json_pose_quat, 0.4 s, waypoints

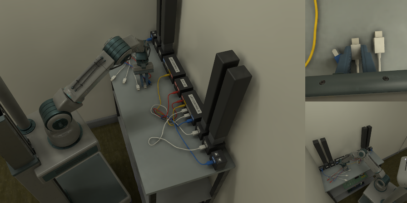R 582 86 18, -15 -34 -93, -91 41 0, 17. Base. Camera -1 -788 1168, 37 50 -78, 81 -59 0
{"arm": {"position": [0.582, 0.086, 0.018], "rotation": [0.161, 0.536, -0.823, 0.102], "gripper": 0.017}, "base": [0.000, 0.000, 0.000]}

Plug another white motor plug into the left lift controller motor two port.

{"arm": {"position": [0.586, 0.087, 0.048], "rotation": [0.152, 0.594, -0.782, 0.113], "gripper": 0.000}}
